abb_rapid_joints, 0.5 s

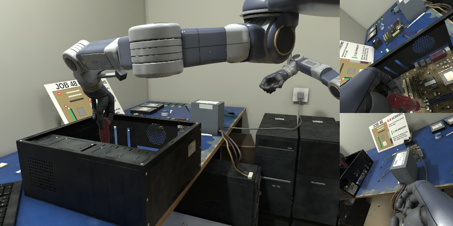R joints 42 59 -36 51 91 -109 -6, 501 -244 217, -61 62 -49, 78 59 -22, 7, tips 17 31 106, 18 63 108, 6 44 74, -10 40 66, -21 39 59. L joints 95 87 -92 72 118 -67 -68, 411 540 183, 3 8 -100, -80 60 3, 23, tips 15 -29 124, 20 -66 124, 5 -67 125, -13 -62 121, -28 -65 109. Torso joints 664. Base. Camera -416 692 411, 88 -41 -24, -42 -91 -2
T_ROB_R: MoveAbsJ [42.5,58.5,-36.3,51.0,91.4,-109.3,-5.8], vmax, fine, tool0;
T_ROB_R: g_MoveTo 7.5;
T_ROB_R: Set_thumb [17.2,31.0,106.4];
T_ROB_R: Set_index [17.9,63.4,108.0];
T_ROB_R: Set_middle [6.2,43.5,74.2];
T_ROB_R: Set_ring [-9.6,39.8,65.8];
T_ROB_R: Set_little [-21.4,39.0,59.4];
T_ROB_L: MoveAbsJ [94.6,86.7,-91.8,72.1,117.8,-66.8,-67.6], vmax, fine, tool0;
T_ROB_L: g_MoveTo 22.8;
T_ROB_L: Set_thumb [15.5,-28.9,123.9];
T_ROB_L: Set_index [20.0,-66.3,124.5];
T_ROB_L: Set_middle [4.5,-67.2,124.6];
T_ROB_L: Set_ring [-12.9,-62.2,121.4];
T_ROB_L: Set_little [-27.9,-65.0,108.9];
Set_torso [663.9];
Set_base [0.0,0.0,0.0];

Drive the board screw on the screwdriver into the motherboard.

T_ROB_R: MoveAbsJ [42.5,58.6,-36.2,51.2,91.5,-109.4,-5.4], vmax, fine, tool0;
T_ROB_R: Set_index [17.2,64.0,107.9];
T_ROB_R: Set_middle [6.1,43.7,74.4];
T_ROB_R: Set_ring [-9.7,39.9,65.9];
T_ROB_R: Set_little [-21.2,39.0,59.4];
T_ROB_L: MoveAbsJ [75.4,86.9,-90.5,43.3,121.1,-100.7,-118.5], vmax, fine, tool0;
T_ROB_L: g_MoveTo 7.4;
T_ROB_L: Set_thumb [19.1,-66.3,106.9];
T_ROB_L: Set_index [19.7,-43.3,115.6];
T_ROB_L: Set_middle [5.3,-50.5,117.0];
T_ROB_L: Set_ring [-12.9,-62.6,121.4];
T_ROB_L: Set_little [-27.8,-65.6,108.9];
Set_torso [661.8];
Set_base [0.1,0.0,0.0];
